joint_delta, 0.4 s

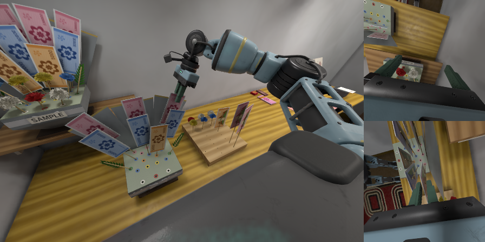R joints 109 46 -88 85 -65 86 -48, 502 -213 383, 0 40 -91, 100 -1 0, 14. L joints 138 35 -107 53 -68 115 -162, 500 359 571, 0 1 -100, 1 100 1, 110. Torso joints 517. Base. Head -26 41. Camera 87 -36 650, 68 -33 -66, -43 -90 0

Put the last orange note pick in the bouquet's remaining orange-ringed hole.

R527503514466516547496500 L499499500499500500500500 B500500500 E500500
